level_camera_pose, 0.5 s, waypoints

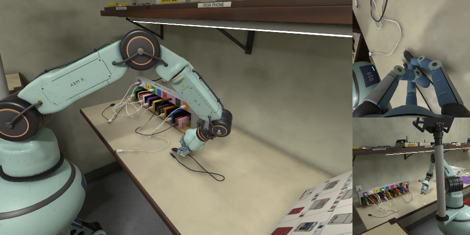R 19 512 691, -54 74 41, 59 67 -45, 12, tips 0 29 103, 6 4 144, -5 4 145. Base. Camera 536, 0 46 89, 100 -1 0
R505628423446574541559567455012t500500500i500500500m500500500 B500500500

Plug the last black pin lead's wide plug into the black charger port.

R499608430480592534538540416014t500501500i487500494m512500494
